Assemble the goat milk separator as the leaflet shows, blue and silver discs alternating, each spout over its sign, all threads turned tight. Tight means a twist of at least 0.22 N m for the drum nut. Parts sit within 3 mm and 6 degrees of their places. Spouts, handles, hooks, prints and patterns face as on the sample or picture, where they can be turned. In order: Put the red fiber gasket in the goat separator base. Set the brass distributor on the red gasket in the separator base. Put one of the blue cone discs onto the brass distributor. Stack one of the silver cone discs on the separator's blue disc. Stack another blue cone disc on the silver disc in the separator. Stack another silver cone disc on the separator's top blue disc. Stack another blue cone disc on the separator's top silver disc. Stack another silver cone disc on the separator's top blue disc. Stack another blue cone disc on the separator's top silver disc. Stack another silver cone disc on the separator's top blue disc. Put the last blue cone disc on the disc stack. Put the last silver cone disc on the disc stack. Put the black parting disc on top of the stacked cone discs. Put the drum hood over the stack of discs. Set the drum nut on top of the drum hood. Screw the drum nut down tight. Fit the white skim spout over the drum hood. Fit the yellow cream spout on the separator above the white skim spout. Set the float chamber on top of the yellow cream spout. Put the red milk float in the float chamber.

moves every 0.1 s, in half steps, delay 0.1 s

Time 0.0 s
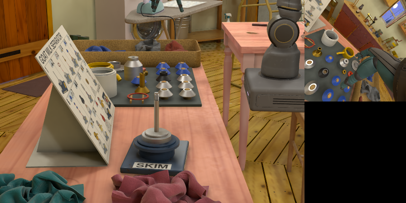C517 R510559710500600500400500509081t513490603i518589604m503590605e612510692

hold
R498500502m500499500
Ri498500500m500484499
Ri496500500m500463488
Ri496500500m501454468
Ri497500500m502466463
R500500500
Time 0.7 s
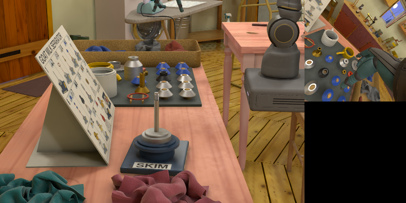C517 R510559710500600500400500509063t513490603i514589604m504541577e612510692

hold
Rm500499494
hold
R492500492498498500500m500500497
R483502476494492500500
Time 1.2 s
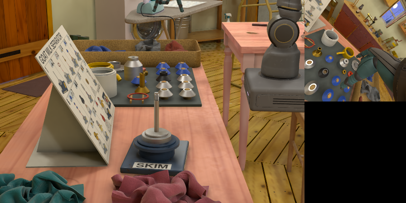C517 R510559709500600500400500509061t513489603i513589604m505537563e612510692

R469522451488486500500t500501500
R456550431484480500500
R448578415480474499500
R444594407478472499500
R444602405476472499500
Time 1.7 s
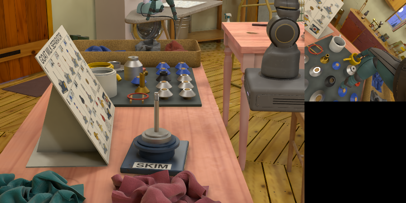C517 R503567698501600491400501498060t513491603i513589604m505537562e606510693

R446604403476474499500i500499500
R448606403476474497500
R451606401478474497500
R451606401478472497500
R453606399478472495500
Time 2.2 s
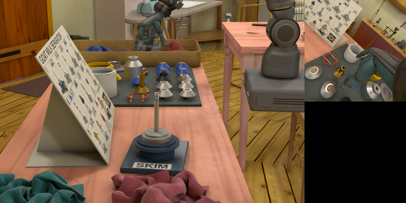C517 R492589676506597476403501477059t513490603i513588604m505537562e586514693

R455606401478472495500
R457606401478474493500
R462598413480478495500
R472584431484482496500
R481560456
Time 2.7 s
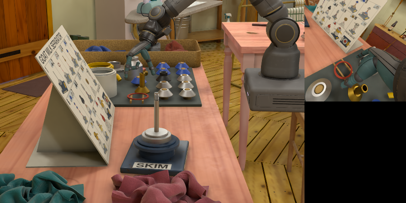C517 R484609657516592465408501461059t513490603i513588604m505537562e566526694

R491534478494494500500
hold
hold
hold
hold
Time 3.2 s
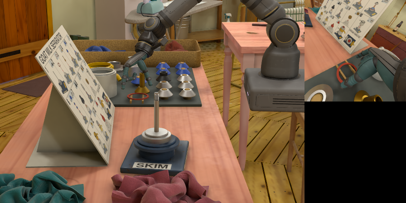C517 R483614654517591463409500459059t513490603i513588604m505537562e563529695

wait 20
R500516500
R502534500500500498500
R502548500
R502550500
R500536502
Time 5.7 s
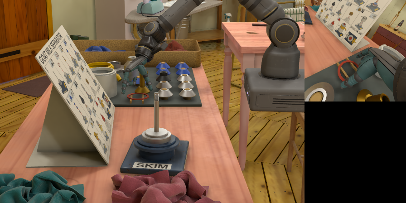C517 R483620654517591463409501459059t513490603i513588604m505537562e560532695

hold
R500508502
Rt500507501i500493501
Rt500509501i500490501
Rt500508501i500491501
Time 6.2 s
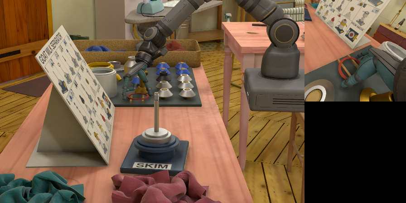C517 R483622654517591463409501459053t513494604i513584605m505537562e559533696

Rt500506500i500493500
Rt500502501i500497501
Rm500500499
hold
Ri500498500m500500499
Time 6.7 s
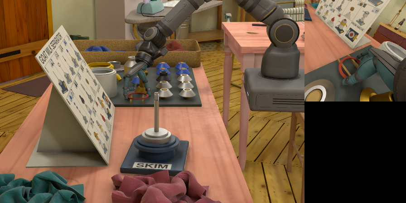C517 R483622654517591463409501459048t513497605i513579605m505537562e559533696

hold
hold
hold
R500484500
R502466494
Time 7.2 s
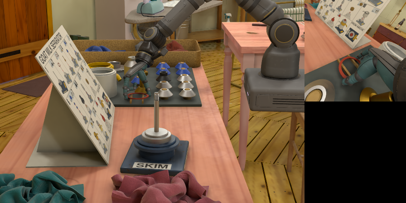C517 R483622654517591463409501459048t513497605i513579605m505537561e559533696

R509442470
R519426442
R528418413
R533418395
R539420385
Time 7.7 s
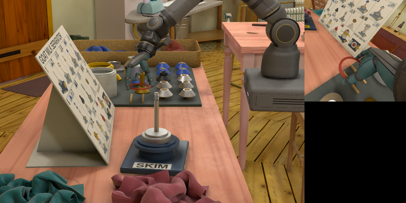C517 R486611645517591463409501459048t513497605i513579605m505537561e564528692

R541422379502500500500
R545422379
R547424379
R549424381500502502500
R551424383
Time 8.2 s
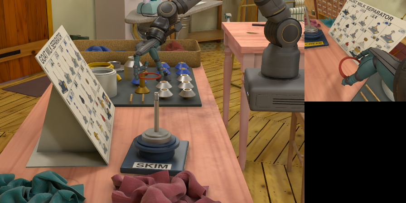C517 R495594619517592464409501459048t513497605i513579605m505537561e575521679

R553424383
R553430387
R546448403500502500500
R538466425
R523482453
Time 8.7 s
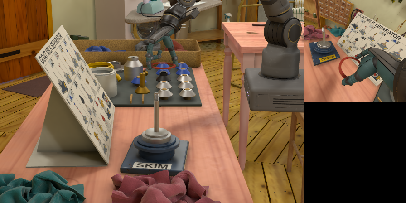C517 R504583599516592464408500460048t513497605i513579605m505537561e581519673

hold
hold
hold
R500500502
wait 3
R500498504
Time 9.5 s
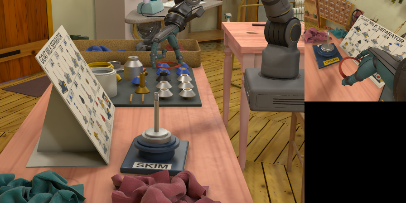C517 R506582595516592464408500460048t513497605i513579605m505537561e583520670

R498498506
hold
hold
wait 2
B500503501
B501513503
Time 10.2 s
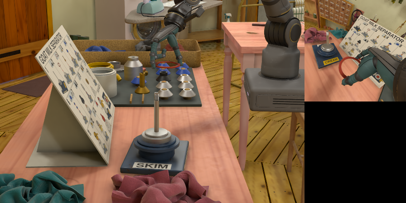C517 R506581595516592464408500460048t513497605i513579605m505537561e583520670

B503527506
B504541510
B505551513
B505559514
B505563515
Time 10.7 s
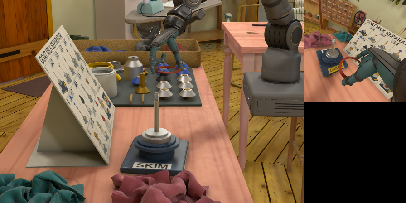C517 R506581573517592465410500457048t513497605i513579605m505537561e580520647

B505563515
B505560514
B505553513
B504543511
B503530507
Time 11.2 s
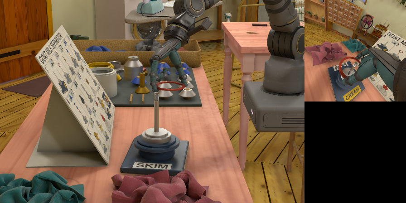C517 R507582536519592466412501453048t513497605i513579605m505537561e577520616

B501516503
hold
hold
hold
hold
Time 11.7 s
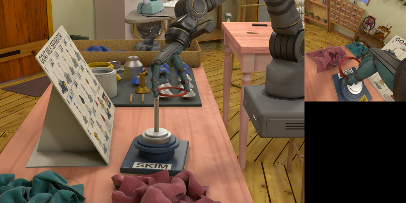C517 R507581530519592466412500452048t513497605i513579605m505537561e577520612

hold
hold
hold
R488498517
R474500531
R460500548498500498500
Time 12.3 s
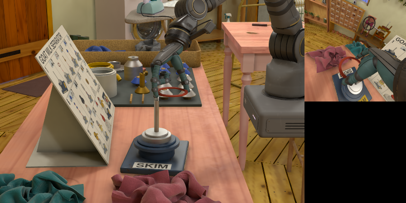C517 R507581530519592466412500452048t513497605i513579605m505537561e577520612

R455504555
R458516549498500498500
R467536540498500498500
R479568526
R488596515
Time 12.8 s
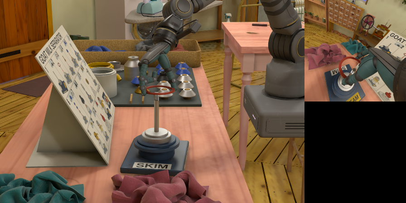C517 R500584539520592465412501452048t513497605i513579605m505537561e573520615

R495612507
R500614504
R500594502
R500572502
R500548502
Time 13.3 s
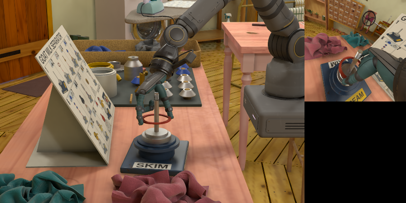C517 R498605540521591465412501452048t513497605i513579605m505537561e564526615

R500534502t500502500
R500520502t500501500i500499500
Rt500499500i500501500
Rt500499500i500502500
Rt500498500i500502500
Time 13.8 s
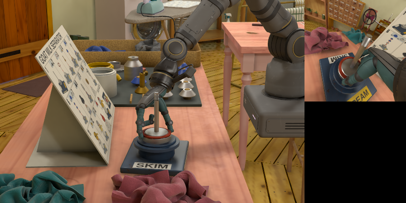C517 R498611540521591465412501452049t513496605i513579605m505537561e562528615

R500498502t500498500i500503500
Rt500495499i500507499
Ri500507499m500500501
hold
Ri500501500
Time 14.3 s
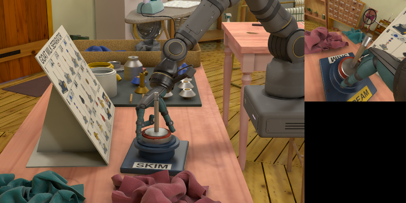C517 R498611540521591465412501452059t513491604i513588604m505537562e562528615

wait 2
R500496502
R500484502
R500470502
R500458502
R500456502
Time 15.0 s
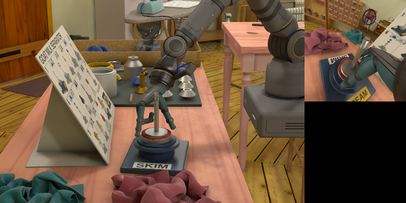C517 R498608540521591465412501452059t513491604i513588604m505537562e562527615

R500466502
hold
hold
hold
hold
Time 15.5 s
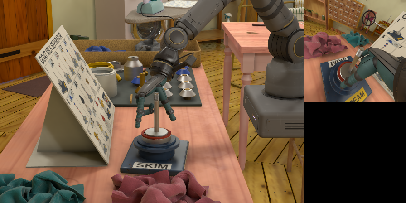C517 R498603541521591465412501452059t513491604i513588604m505537562e565525615

hold
Ri501500500m500500504
Ri502500500m499502518
Rt500499500i504501500m498520535
Ri504502500m499546537
Rm499545523
Rm500532507
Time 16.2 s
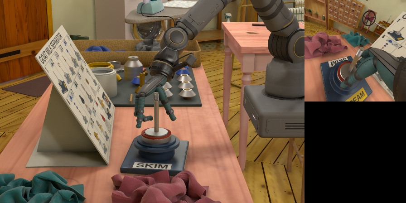C517 R498604541521591465412501452069t513490603i516588605m504555599e565525615

Rm500515500
Rm500507499
hold
R500496504
R498484518502500500500
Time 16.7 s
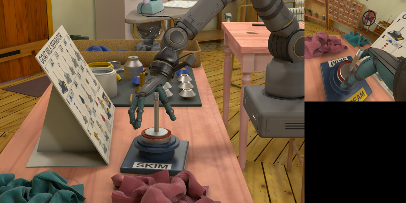C517 R498604541521591465412501452081t513490603i518589604m503589605e565525615

R493472539504500502500t500507501i500495501m500496500
R487468575505500505500t500513501i500489501m500491500
R481472607507500505500t500515500i500486500m500488500
R481484631511500505500t500512500i500489500m500488500
R479492641513498506500t500512500i500489500m500488500
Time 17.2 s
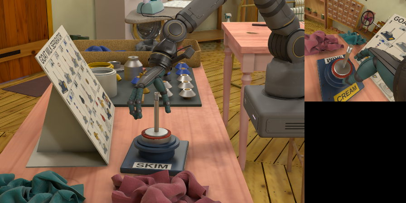C517 R497599549519593467412501452065t513502605i518577605m503581605e568522619

R479498645513498508500t500507500i500489500m500488500
R481498645513498508500t500507500i500495500m500489500
R481498645511498507500t500505500i500495500m500495500
R483500647513498506500t500501500i500499500m500501500
R483500647513498506500t500511498i500491498m500497499
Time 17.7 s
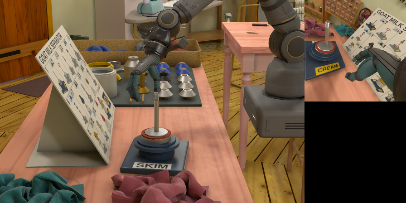C517 R493598577514596475413500451038t513514604i518565605m503564605e572517630

R485500645513498506500t500501500i500499500m500498500
R487500645511500507500t500509498i500494499m500496499
R487500645511500507500t500496501i500503501m500500501
R489500646513500508500e507498523
R491502646513498508500
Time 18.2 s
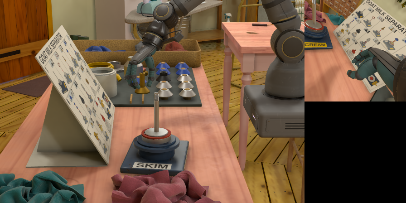C517 R490599606510598483413500450027t513521603i518559605m504562605e574516637

R491500646513498508500
R493500646513498508500
R495500646511498505500
R495502646513498506500
R497502647513498508500
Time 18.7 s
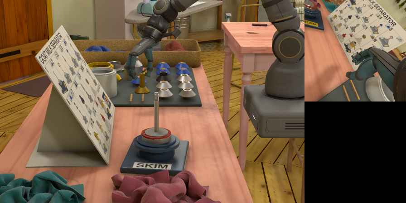C517 R488599638505600492414500449034t513516605i518562606m503563606e574516643

R497502645513500508500
R499504645511500507500
R500506637511500507500
R499512615509500505500
R500516585507498505500
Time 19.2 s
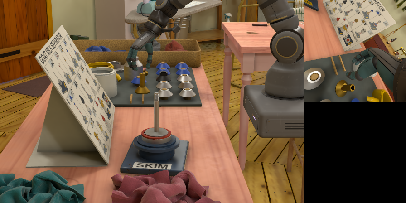C517 R487600666500600500414500449034t513516605i518562606m503563606e571520651

R500514550
hold
hold
hold
hold
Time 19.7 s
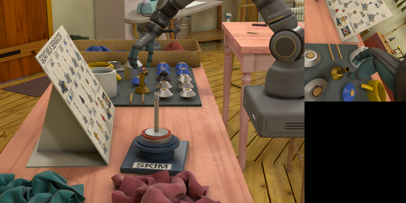C517 R487602674498600503415500448034t513516605i518562606m503563606e569521654

hold
hold
hold
R498500498
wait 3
R500502500
R500518500
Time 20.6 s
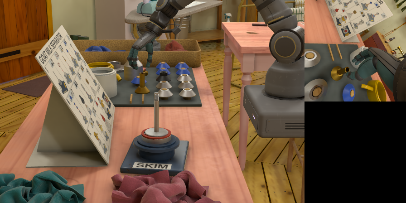C517 R487602674498600503415500448034t513516605i518562606m503563606e569521653

R502536502502502500500
R500550502
R500550502
R500538500
hold
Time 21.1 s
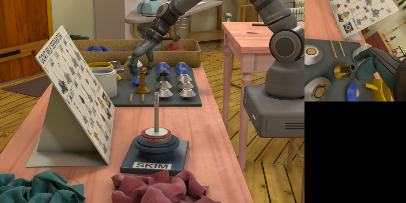C517 R487610674498600504414500449034t513516605i518562606m503563606e567523655

hold
Rt500504500i500497500m500496500
Rt500506500i500494500m500494500
Rm500494500
Rt500505500i500494500m500494500
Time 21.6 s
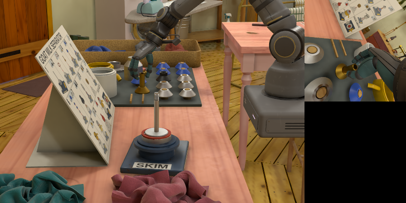C517 R487611674498600504414500449024t513521605i518558606m504558606e567523655

Rt500505500i500494500m500494500
Ri500494500m500494500
Rt500504500i500494500m500494500
Rt499500500i500494500m500494500
Rt500502499i500498499m500498499
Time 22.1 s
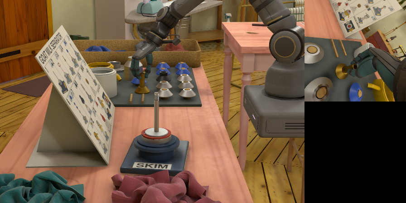C517 R487611674498600504414500449014t513524605i518550606m503550606e567523655

Rt500508498i500496498m500498498
Rt501514496i500494497m500498498
Rt501515496i499492497m500496498
Rt501513496
hold
hold
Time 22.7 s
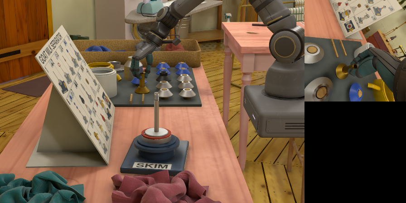C517 R487611674498600504414500449011t513526604i517550605m503550605e567523655

R500484496
R499470488
R501450460500498500500
R500440428500496500500
R500438395498494500500
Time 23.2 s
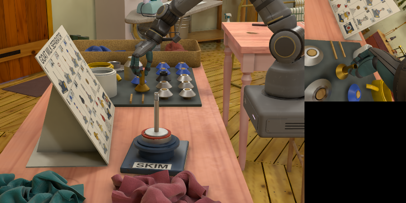C517 R487606671498600504414500448011t513526604i517550605m503550605e570521652

R503442375498494498500
R502446365498494498500
R504450362500494500500
R505452360500494500500
R506454360500494500500
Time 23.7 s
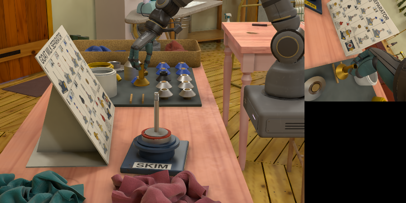C517 R487596647498600503416500445011t513526604i517550605m503550605e578515642

R507454358498492500500
R509454358498492500500
R508452360498492500500
R511452358
R510452360500494500500
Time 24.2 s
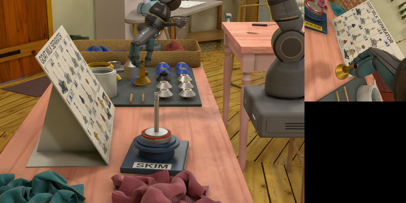C517 R489587619498600503419500441011t513526604i517550605m503550605e583513636

R513452359500494500500
R514454361500494500500
R516454361498494500500
R516454361498494500500
R516452361498492500500
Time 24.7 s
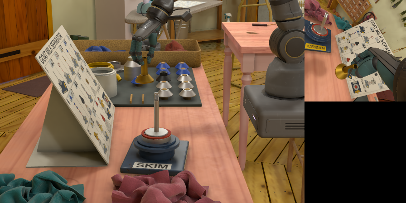C517 R492578591498600503422501438011t513526604i517550605m503550605e583513631

R518452361t500512496
R520454361500494500500
R522454362500494502500
R522454362498494502500
R522460362498492502500
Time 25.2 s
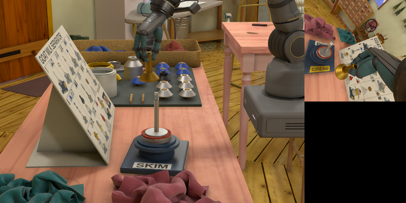C517 R495569564498600503424501434011t513526604i517550605m503550605e578515624

R522470366
R519492389500494500500
R516510419
R509516455
hold
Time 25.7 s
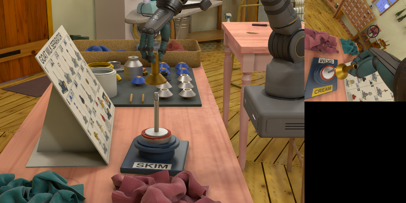C517 R499566541498600503427501432011t513526604i517550605m503550605e573521614

hold
hold
hold
hold
hold
R497498506
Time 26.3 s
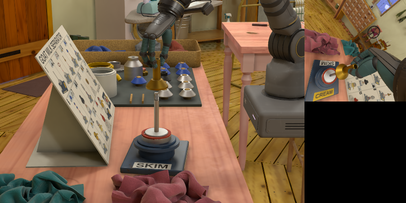C517 R500567539498600503427500432011t513526604i517550605m503550605e573521614

hold
hold
R500498504
hold
hold
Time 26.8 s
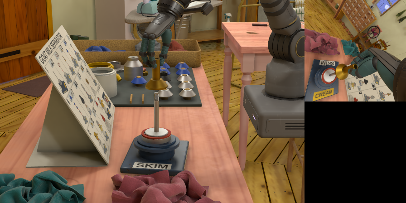C517 R499567539498600503427500432011t513526604i517550605m503550605e573521614

R502510502498500502500
R502524502
R502540502
R500550504
R500572504500500502500
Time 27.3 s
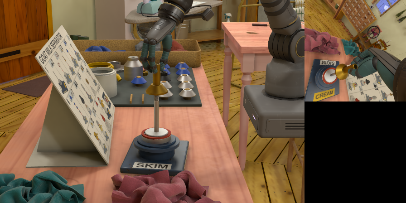C517 R500572539497600502427499432011t513526604i517550605m503550605e573520614

R500594504
R500606502
R500602502
R500580502
R500556502t500509498i500494498m501496499
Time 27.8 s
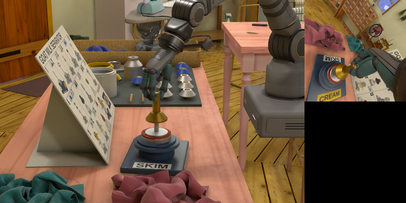C517 R499589539496600502427499432011t513526604i517550605m503550605e571522613

R500532502t500503499i500498499m500499499
Rt500499500i500501500m500501500
Rt500499500i500501500
Rt500499500i500502500m500502500
Rt500498500i500502500m500503500
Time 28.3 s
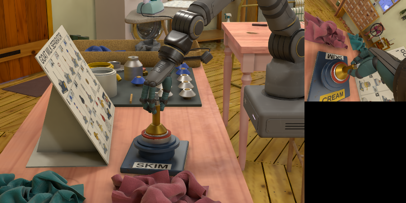C517 R499595539496600502427499432015t513524605i517552605m503552606e570523612

Rt500495500i500507500m500507500
Rt500491500i500510500m500510500
Rt500494500
hold
hold
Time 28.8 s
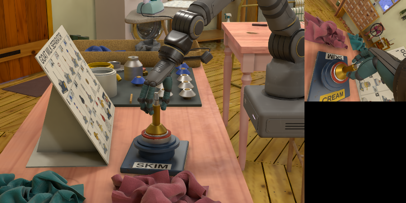C517 R499595539496600502427499432033t512516605i517562605m503562606e570523612

hold
R500494502
R500478502
R500458502
R500444502
R500442502
R500456504
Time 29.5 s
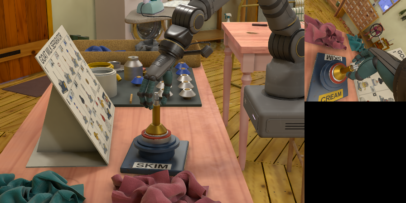C517 R499589539496600502427498432034t512516605i517563605m503562606e571522613

hold
hold
hold
R500498502
hold
